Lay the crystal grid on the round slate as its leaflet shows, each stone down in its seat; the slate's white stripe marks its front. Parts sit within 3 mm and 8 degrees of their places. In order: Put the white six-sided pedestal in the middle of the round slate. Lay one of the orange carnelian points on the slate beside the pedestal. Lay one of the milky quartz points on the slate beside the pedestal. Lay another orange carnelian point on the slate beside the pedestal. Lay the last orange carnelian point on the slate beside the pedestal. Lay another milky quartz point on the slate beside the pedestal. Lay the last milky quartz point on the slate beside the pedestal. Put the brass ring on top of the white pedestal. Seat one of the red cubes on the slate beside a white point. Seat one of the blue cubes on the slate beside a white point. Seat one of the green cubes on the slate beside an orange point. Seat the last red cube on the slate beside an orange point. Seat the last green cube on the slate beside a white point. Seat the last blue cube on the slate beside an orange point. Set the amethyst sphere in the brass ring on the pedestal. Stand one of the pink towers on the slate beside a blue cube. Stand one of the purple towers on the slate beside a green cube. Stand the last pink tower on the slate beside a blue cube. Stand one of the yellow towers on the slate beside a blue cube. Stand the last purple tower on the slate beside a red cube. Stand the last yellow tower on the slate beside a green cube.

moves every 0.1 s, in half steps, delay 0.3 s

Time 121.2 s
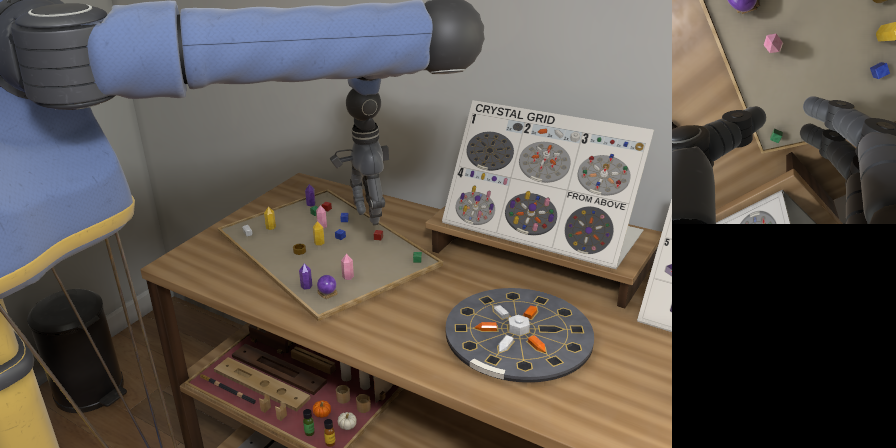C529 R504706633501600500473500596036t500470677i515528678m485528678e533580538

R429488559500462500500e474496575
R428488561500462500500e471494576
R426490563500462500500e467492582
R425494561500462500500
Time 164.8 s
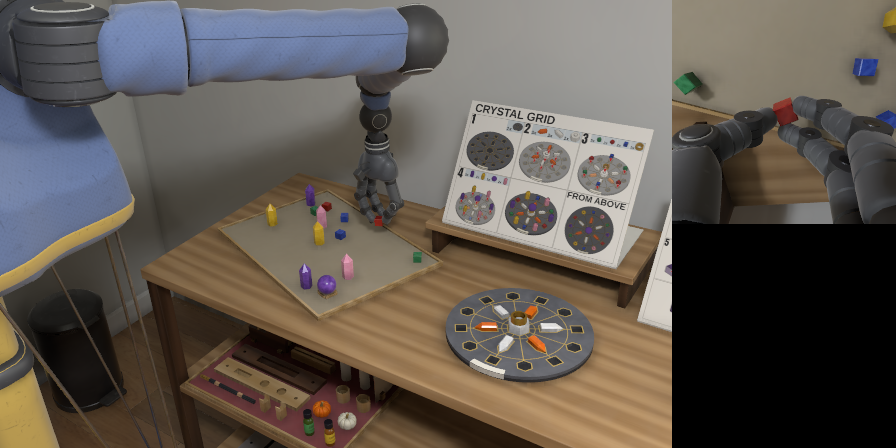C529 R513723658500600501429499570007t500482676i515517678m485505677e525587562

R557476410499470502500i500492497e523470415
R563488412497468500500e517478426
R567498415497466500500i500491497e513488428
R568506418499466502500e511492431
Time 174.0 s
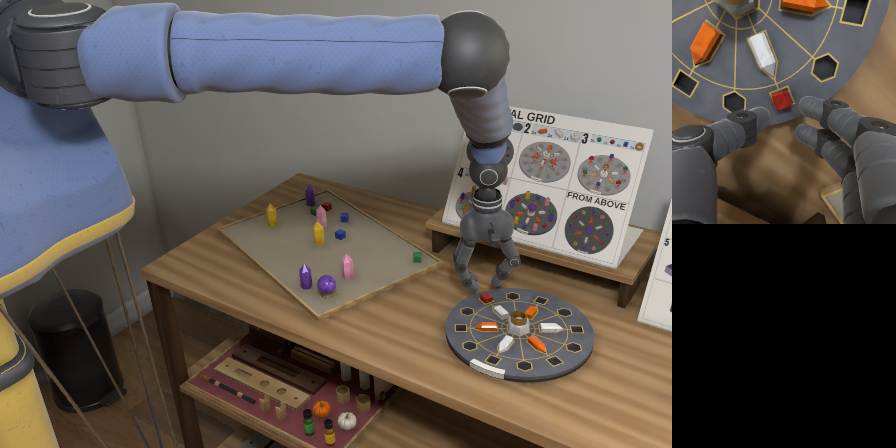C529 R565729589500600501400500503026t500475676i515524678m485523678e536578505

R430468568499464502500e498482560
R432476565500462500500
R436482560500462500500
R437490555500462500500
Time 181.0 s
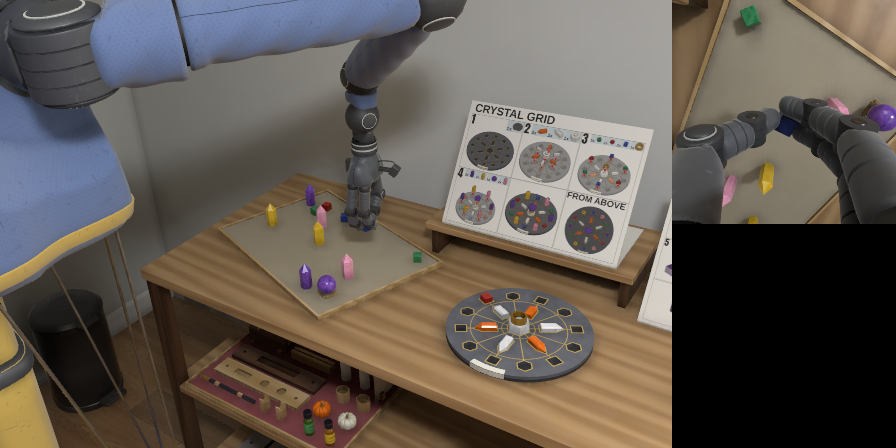C529 R505715635500600501445500417005t500485676i515504676m485520679e531566549

R548498411498540499500
R546496414498538499500
R545494412498538499500e506502405
R547494406500540500500e502502400
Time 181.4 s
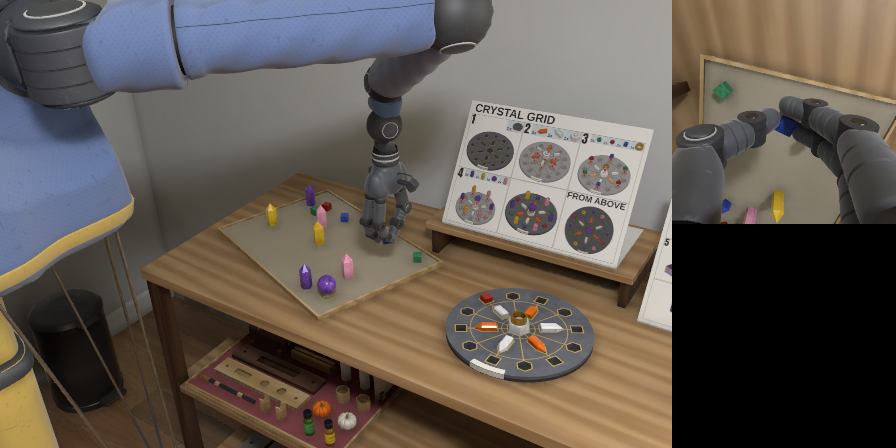C529 R516714615500600500423500436005t500485676i515504676m485520679e536570525

R550492405500540500500e499502397
R551492401498538499500e495502399
R552496399498536499500e491504401
R552500399500534500500e486504400
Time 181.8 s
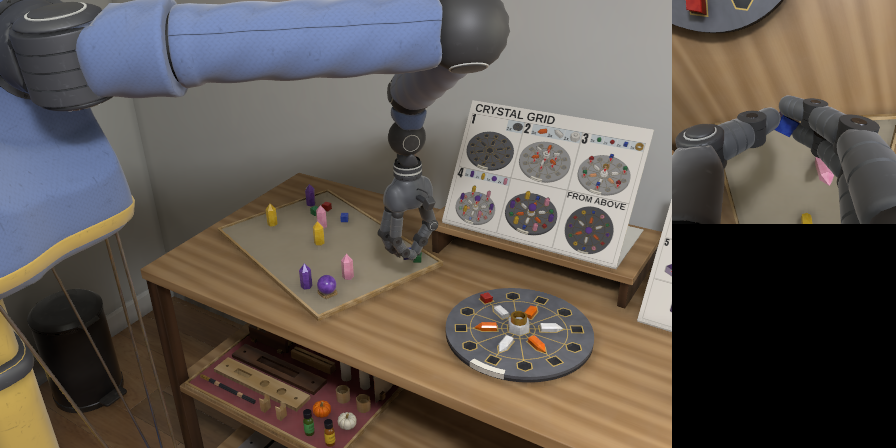C529 R527714596500600500408500460005t500485676i515504676m485520679e537570504

R551504401500532500500e483506408
R548512401498530499500
R548518401498528499500e475532412
R547528403498526499500
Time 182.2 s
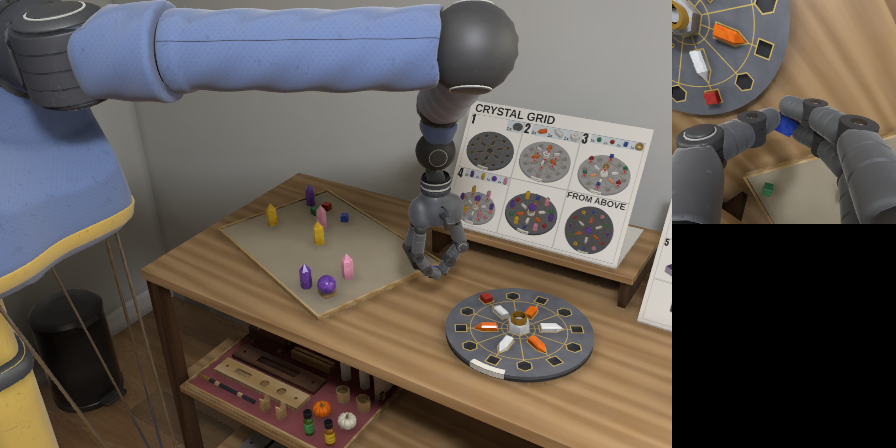C529 R539713574500600500401500487005t500485676i515504676m485520679e534570482

R546536404500524500500t500505498m500489496
R543544415500518500500
R537550420498512499500
R527550440
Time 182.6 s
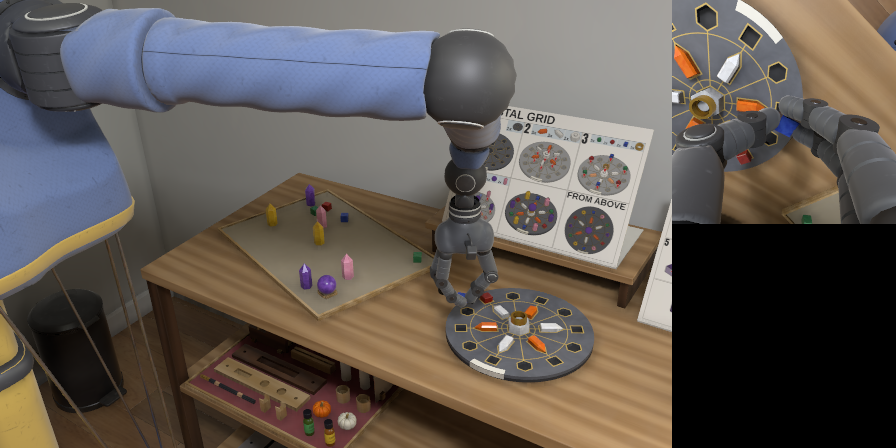C529 R550718553500600500400500508005t500485676i515504676m485520679e529575463

R518546456
R509536477501500498500e500508503
R503522490
R498508499
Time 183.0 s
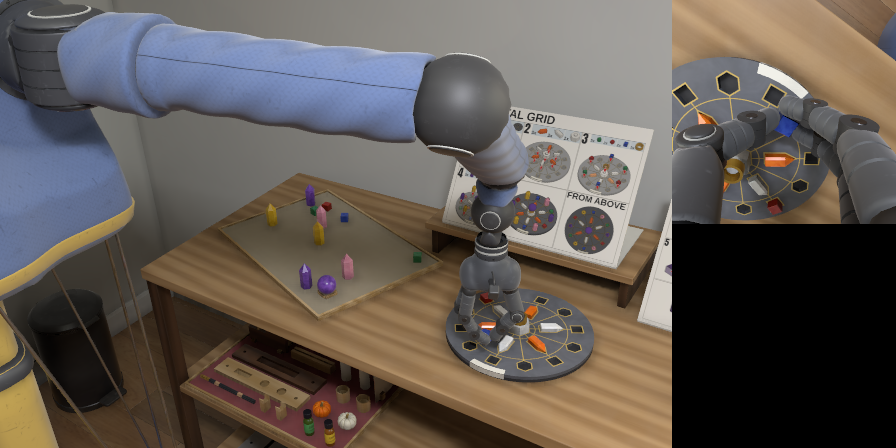C529 R558729537499600499402499517005t500484676i515504676m485519679e526579455

R497502500
hold
R497496500
hold
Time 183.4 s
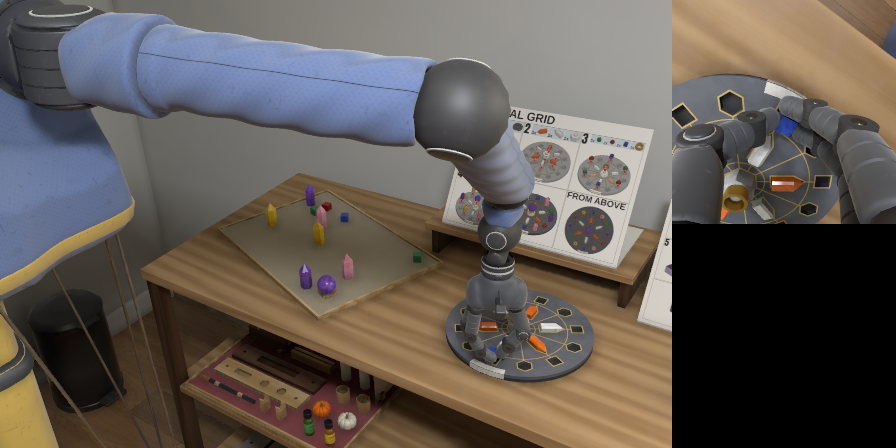C529 R560735533499600500402499517005t500484676i515504676m485519679e526580456

R501498498501506498500
R504500498501514498500
R502502497500512500500
R500502497500506500500
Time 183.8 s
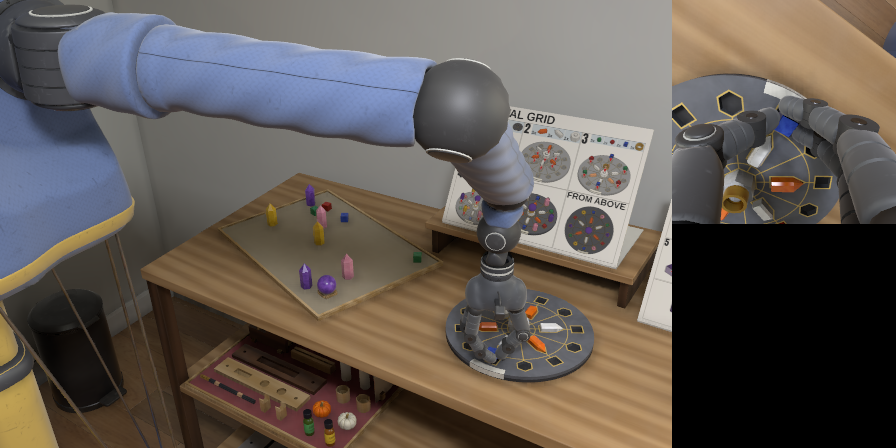C529 R560735533500600500402500518005t500484676i515504676m485519679e526580456

R497502498
R496502499
R497502500
R497502500
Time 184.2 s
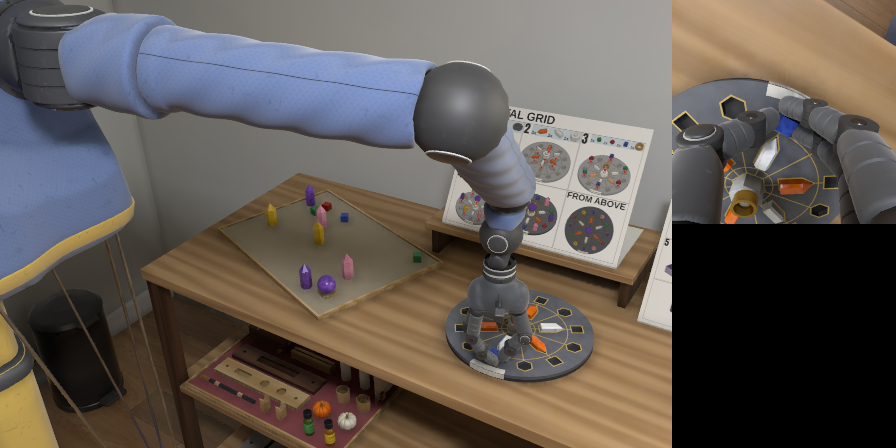C529 R561736533500600500403500525005t500484676i515504676m485519679e526581456

R498502499
R498496499
hold
hold
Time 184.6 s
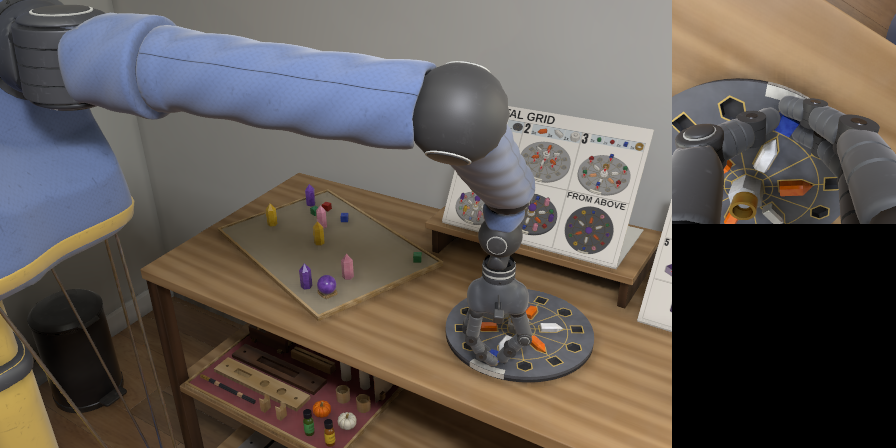C529 R561737533500600500403500525004t500485676i515504676m485519678e526581456

hold
hold
hold
hold
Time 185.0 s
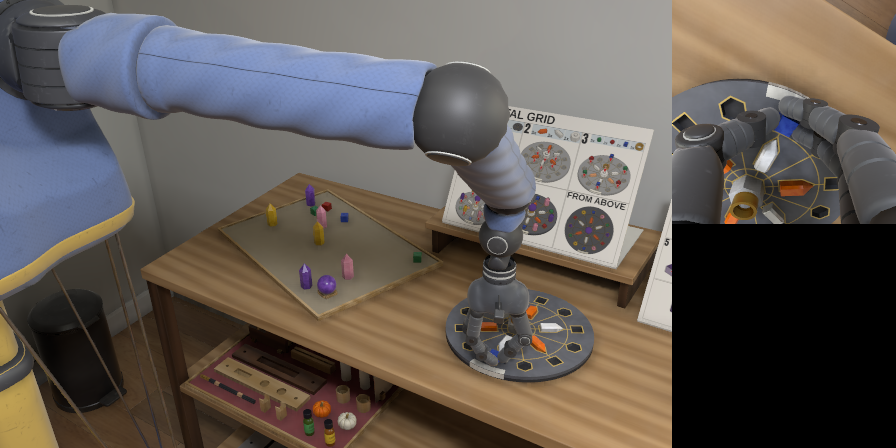C529 R561737533500600500403500525005t500484676i515504676m485519678e526581456

R497494500
R497492500
R497494498498502499500
R497498498
R496502499500502500500
R497502500
R497502500
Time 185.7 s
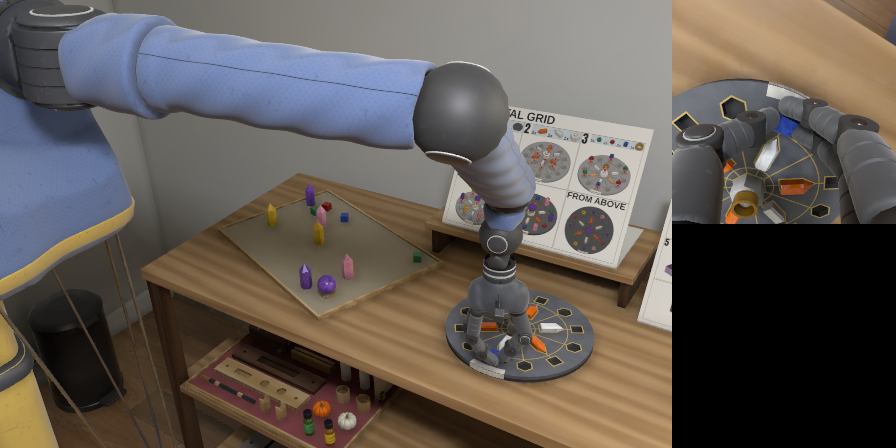C529 R561736533500600500403500525005t500484676i515504676m485519678e526581455

R497496500
hold
hold
hold
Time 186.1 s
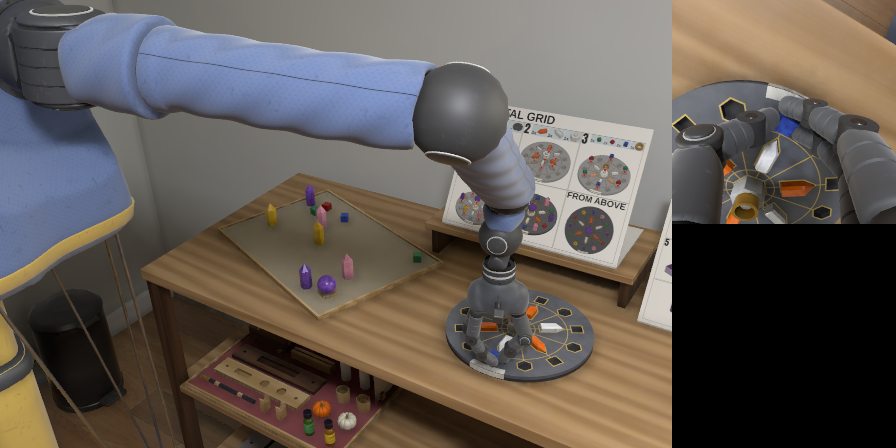C529 R561737533500600500403500526005t500484676i515504676m485519678e526581456

hold
hold
hold
R498492499
R497492498500504500500
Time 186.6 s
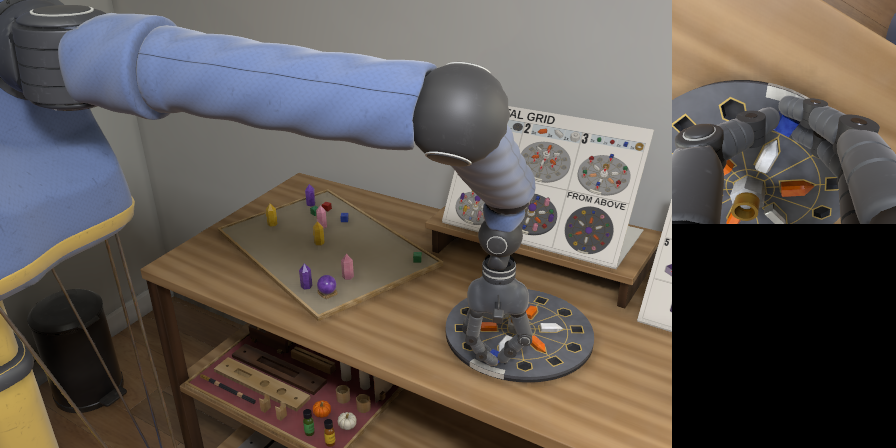C529 R561737533500600500403500526005t500484676i515504676m485519678e526581456

R497496498500510500500
R497502498500510500500
R498502499
R497502500
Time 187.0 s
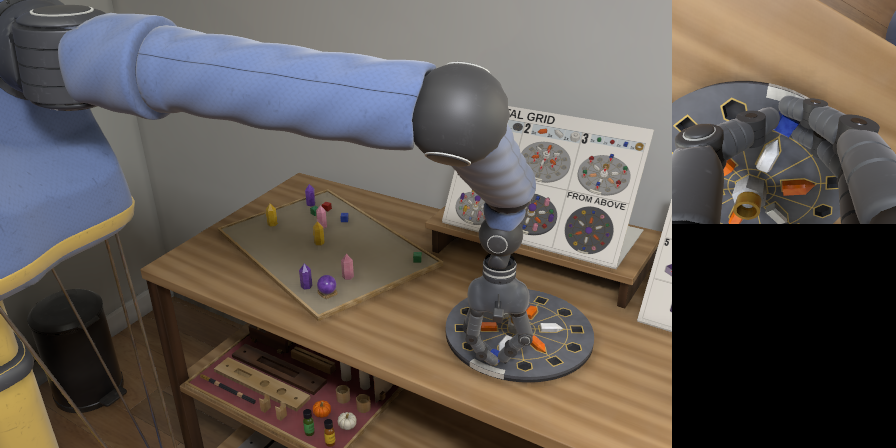C529 R561736532500600500404500528005t500484676i515504676m485519678e526581455

R497496500
hold
hold
hold
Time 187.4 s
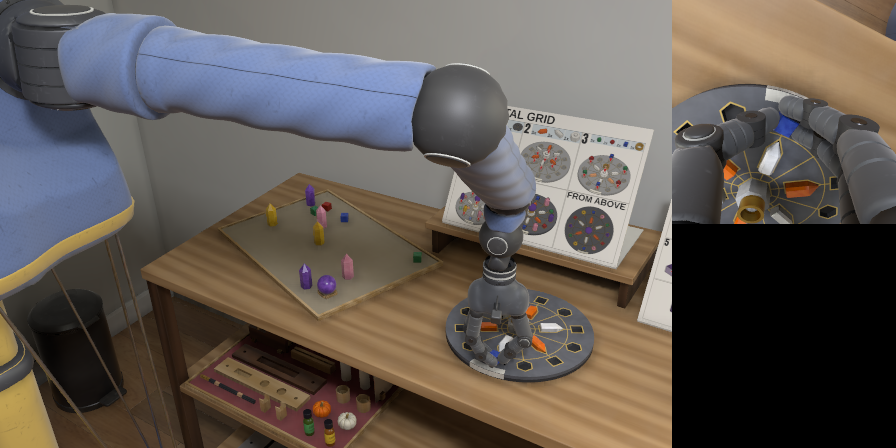C529 R561737532500600500405500531005t500484676i515504676m485519678e526582455

hold
hold
hold
R497494500
R497492500500502500500
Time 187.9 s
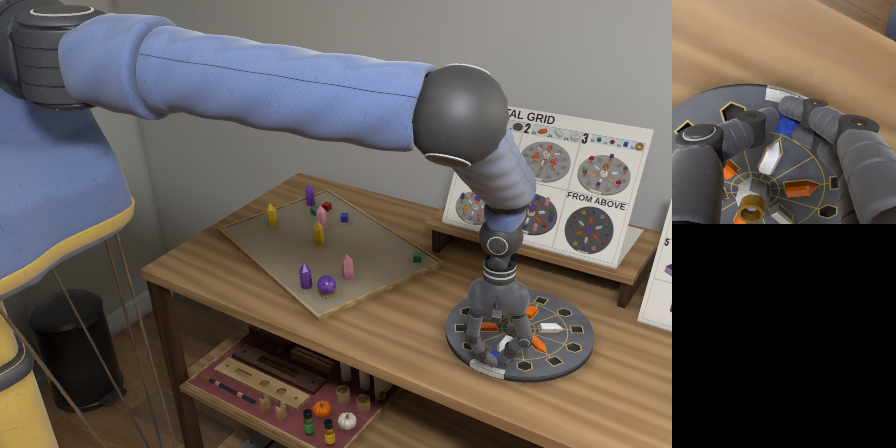C529 R561737532500600500405500531005t500484676i515504676m485519678e526581455

R499496502500506500500
R499500502500506500500
R497502500
R497502500
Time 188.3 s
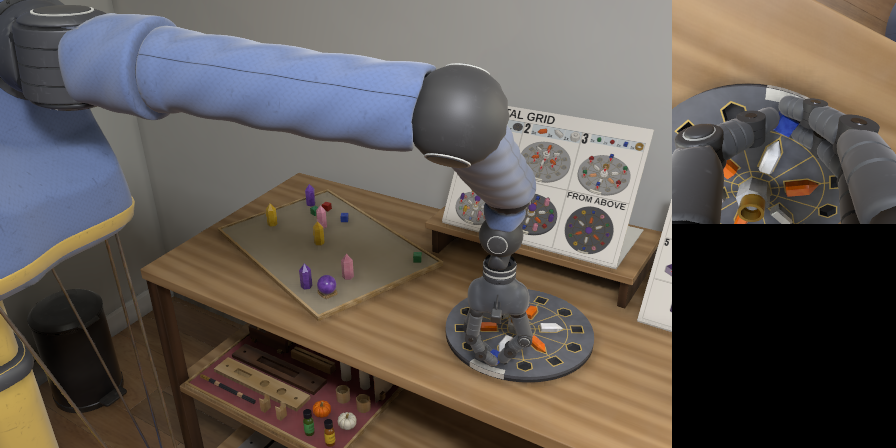C529 R561736532500600500405500532005t500484676i515504676m485519678e526581455

R498502499
R497496500
hold
hold
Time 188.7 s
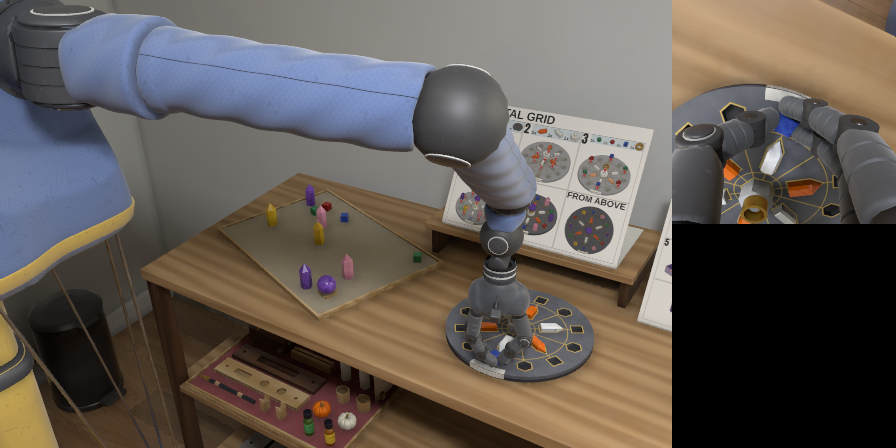C529 R561737533500600500406500534005t500484676i515504676m485519678e526582455

hold
hold
hold
hold
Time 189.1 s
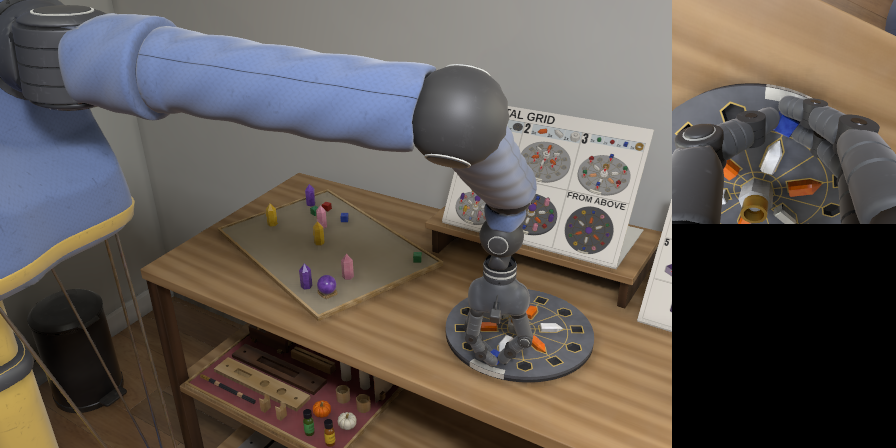C529 R561737533500600500406500534005t500484676i515504676m485519678e526582455

R498494499
R498492499
R497494498
R497498498
R497502498
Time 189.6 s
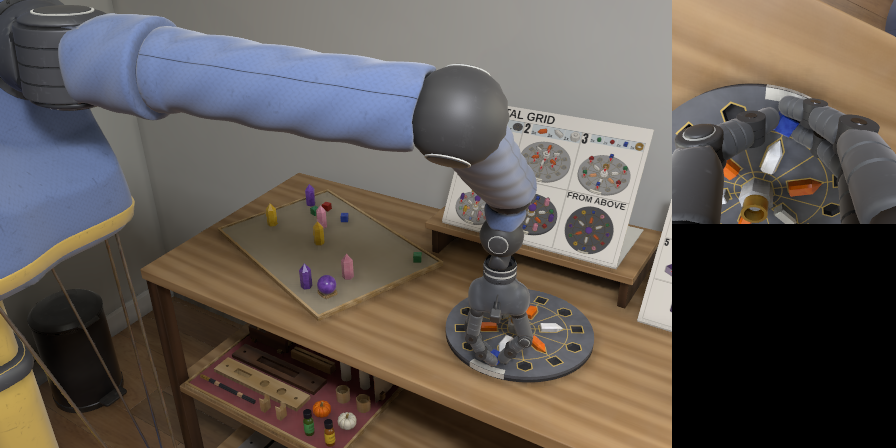C529 R561736533500600500406500534005t500484676i515504676m485519678e526582455

R498502499
R497502500
R497496500
hold
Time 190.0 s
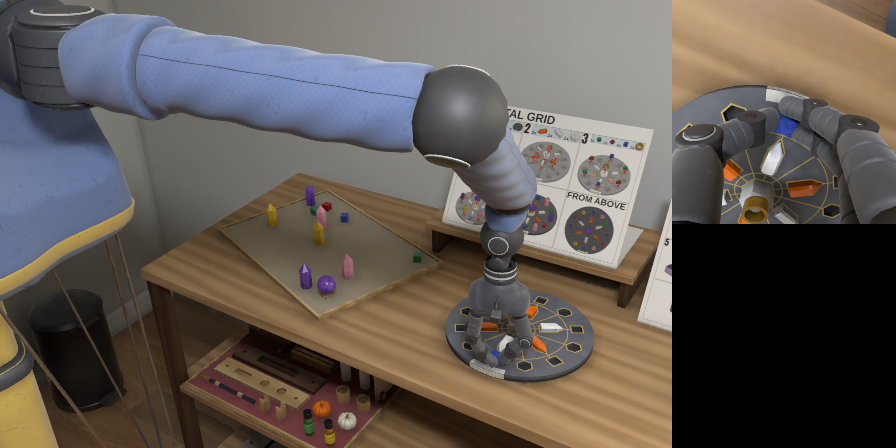C529 R561737532500600500406500534005t500484676i515504676m485519678e526582455

hold
hold
hold
hold
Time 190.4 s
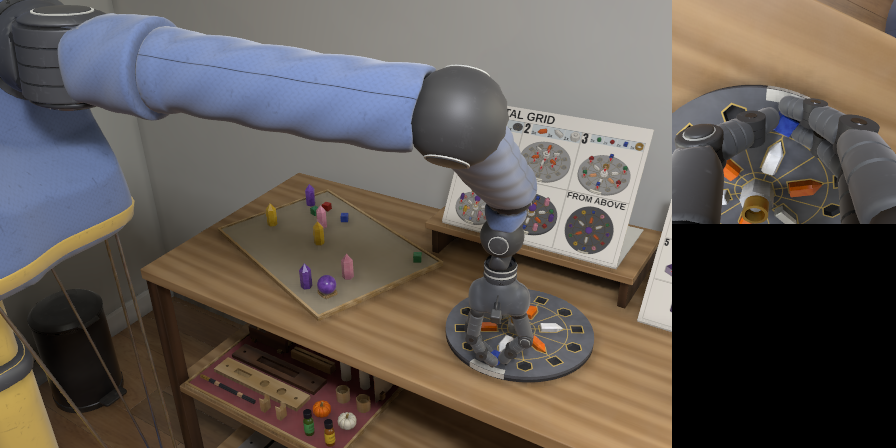C529 R561737532500600500406500534005t500484676i515504676m485519678e526582455

hold
R498494499
R498492499
R496494499500502497500
R494500501
R496502502
R497502500
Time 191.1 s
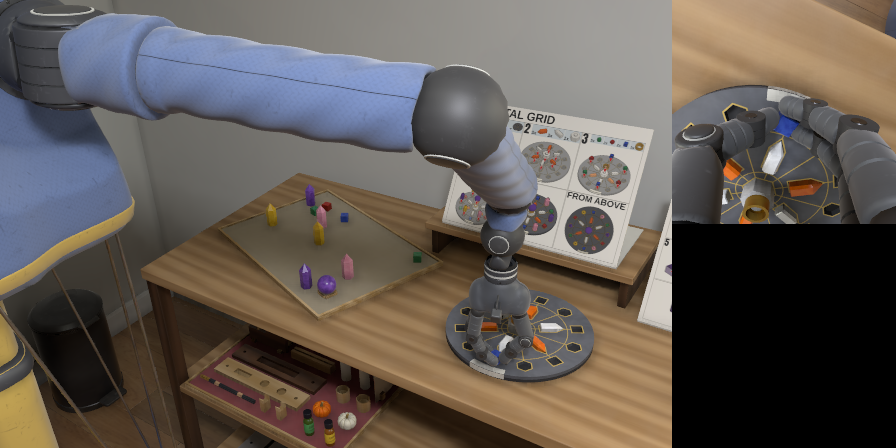C529 R561736532500600500406500534005t500484676i515504676m485519678e525582455

R498502499
R497496500
hold
hold
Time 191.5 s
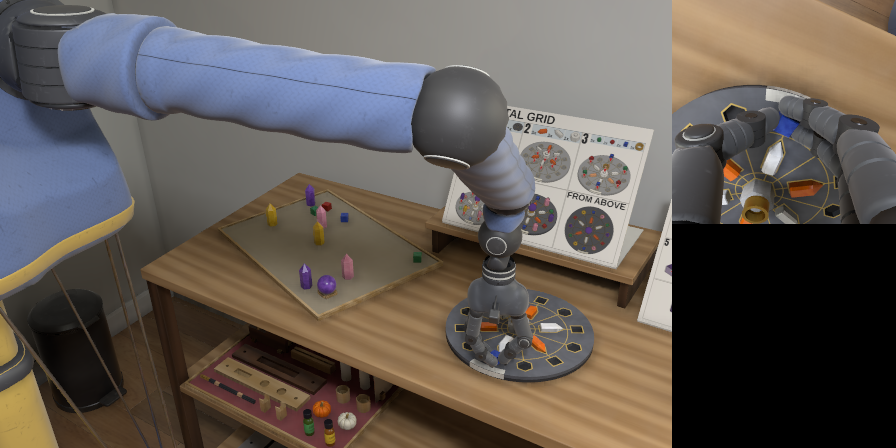C529 R561737532501600500406501535005t500484676i515504676m485519678e526582455

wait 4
R498494499
R498492499
R496492502500492500500
R495496504500484503500
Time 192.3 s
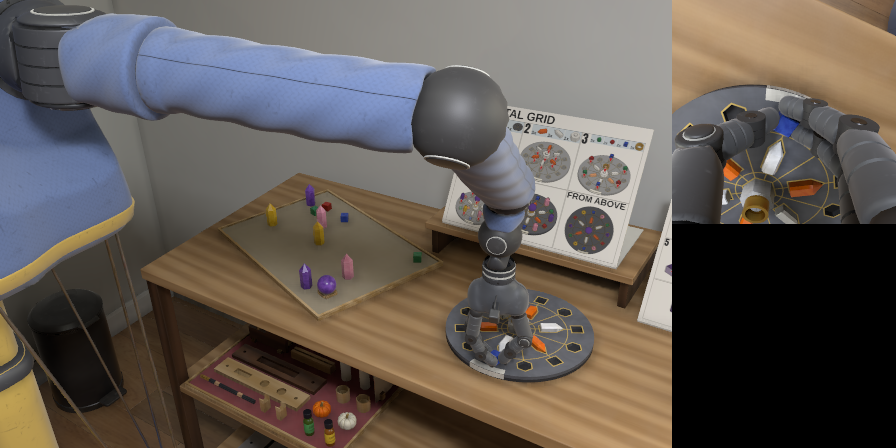C529 R561737532501600500406501535005t500484676i515504676m485519678e526582455

R494498505500482503500
R495498504500484500500
R496498502500490500500
R497498500
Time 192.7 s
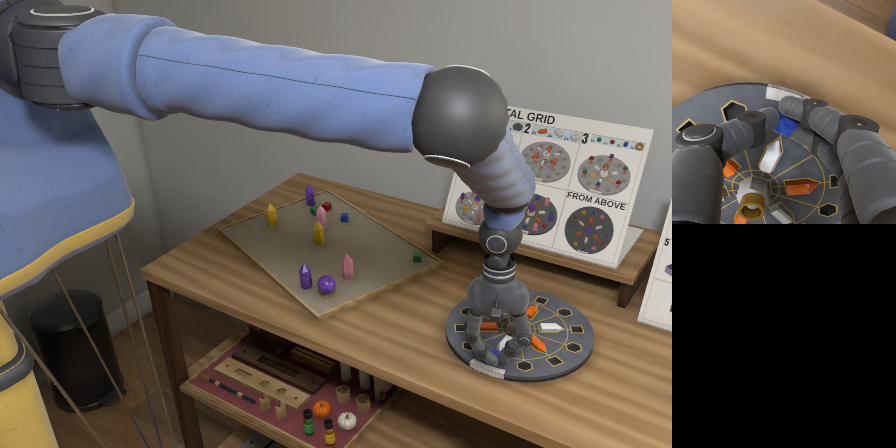C529 R561736533500600500404500530005t500484676i515504676m485519678e526582455

R497500500
hold
hold
hold
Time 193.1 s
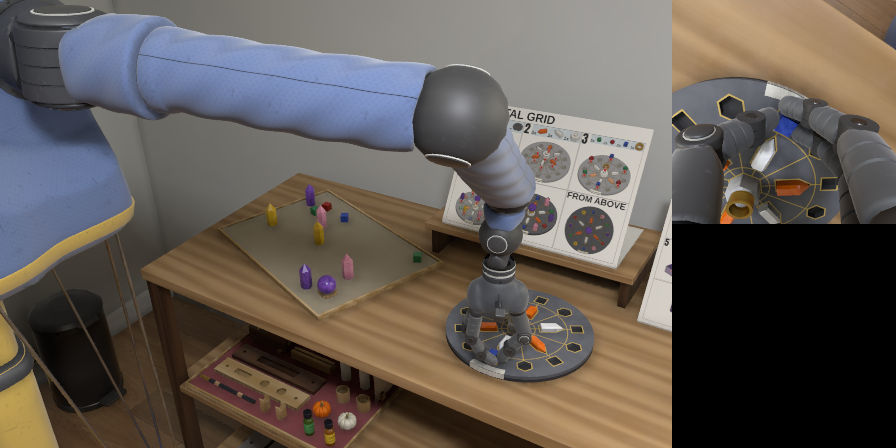C529 R560737533499600500402499522005t500484676i515504676m485519678e526582456

R497500500
R497502500
R498502499
R498502499
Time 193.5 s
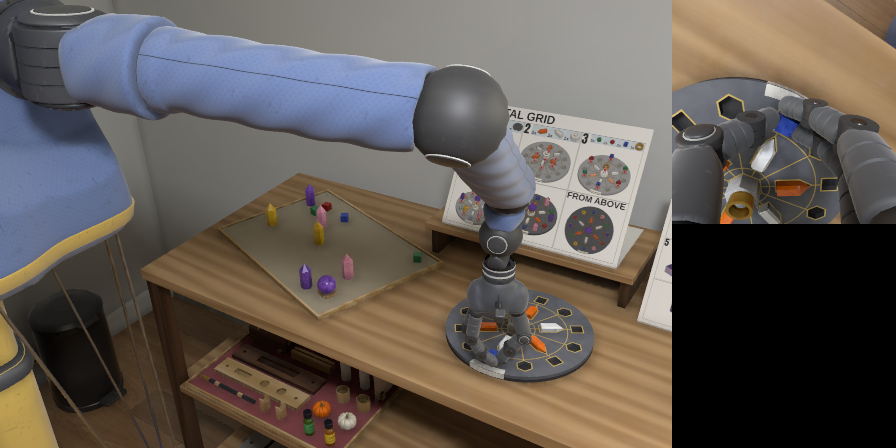C529 R560737533499600500402499522005t500484676i515504676m485519678e526582456

hold
R497496500
hold
hold
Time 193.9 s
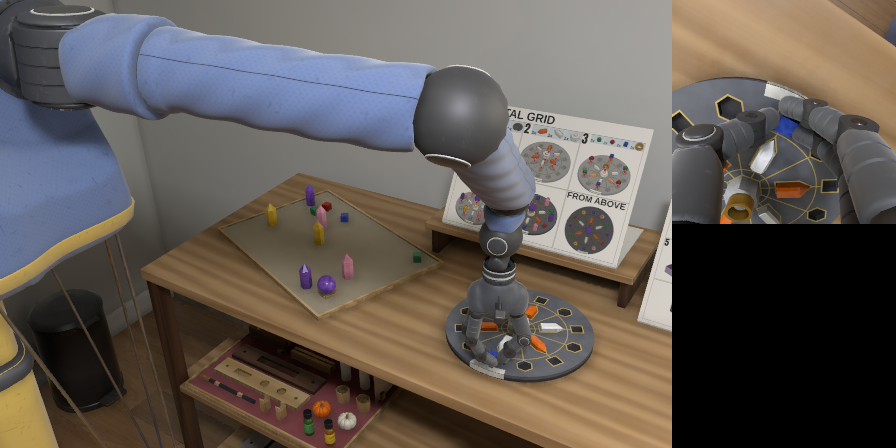C529 R560738533499600500402499522005t500484676i515504676m485519678e526582456

R497496498
hold
hold
Rt500504499m500492497
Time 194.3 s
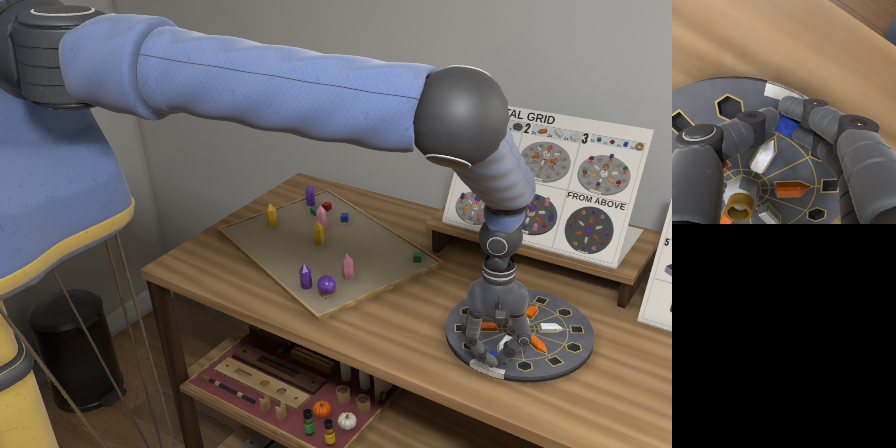C529 R560738534499600500402499522005t500484676i515504676m485519678e526582456

Rt500501500m500497499
Rt500499500i500501500m500501500
Rt500498500i500503500m500502500
Rt500497500i500504500m500503500
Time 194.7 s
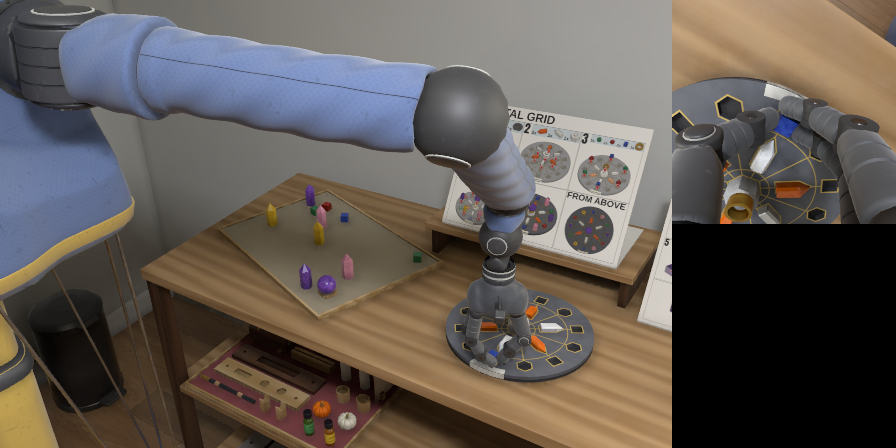C529 R560738533499600500402499522005t500484676i515504676m485519678e526582456

Rt500496500i500505500m500504500
Rt500491500i500515502m500507500
Rt500491500i500514502m500504500
Rt500492500i500512502
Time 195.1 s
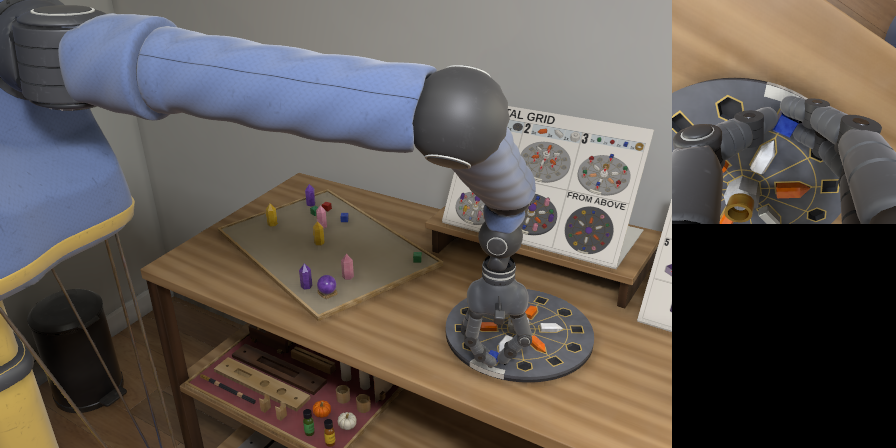C529 R560738533499600500402499522009t500482677i515506676m485521678e526582456

Rt500497500
Rt500501500
Rt500501500m500499500
R497494500t500504499i500498499m500496499
